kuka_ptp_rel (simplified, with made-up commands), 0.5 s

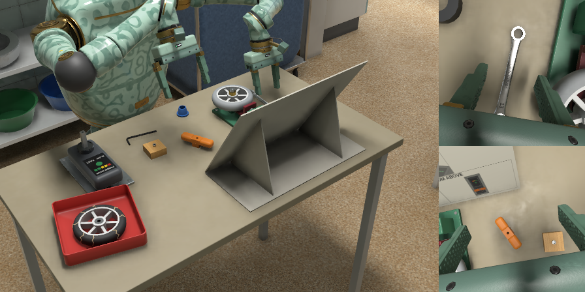R joints 115 29 -76 123 133 -138 -26, 476 -108 1038, 47 -10 -88, -21 -98 0, 110. L joints 87 58 -73 125 -141 105 15, 489 229 885, 27 -7 -96, -28 -96 -1, 60. Torso joints 220. Camera 1387 -1023 1799, -53 60 -60, 76 65 -1

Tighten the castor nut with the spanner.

R: PTP_REL {A1 -15.44, A2 11.19, A3 15.35, A4 9.21, A5 -11.03, A6 0.35, A7 -23.04}
L: PTP_REL {A1 -0.04, A2 0.04, A3 0.01, A4 -0.03, A5 0.03, A6 -0.06, A7 -0.03}
